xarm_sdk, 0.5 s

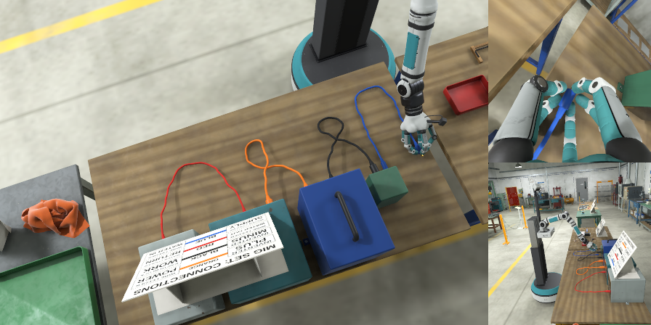R 796 -115 25, 74 0 -68, -21 -95 -23, 24, tips 0 -22 145, 19 -6 145, 11 15 145, -11 17 145, -20 -8 145. Base. Camera 1150 -770 1490, -34 1 -94, 30 95 -10
arm.set_servo_cartesian([795.8, -115.4, 25.2, -160.9, -44.3, -26.1])
arm.set_gripper_position(131)
arm.move_thumb(0.0, -21.5, 145.2)
arm.move_index(18.5, -5.7, 145.1)
arm.move_middle(11.1, 14.8, 144.6)
arm.move_ring(-11.2, 17.2, 145.2)
arm.move_little(-20.3, -7.6, 145.0)
base.move(0.0, 0.0, 0.0)

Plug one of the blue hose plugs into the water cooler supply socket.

arm.set_servo_cartesian([795.6, -116.6, 25.6, -159.2, -46.9, -27.2])
arm.set_gripper_position(162)
arm.move_thumb(0.0, -22.5, 147.2)
arm.move_index(21.5, -6.6, 147.0)
arm.move_middle(12.5, 17.8, 146.7)
arm.move_ring(-14.2, 19.1, 147.2)
arm.move_little(-23.3, -6.9, 147.6)
base.move(0.0, -0.1, 0.0)
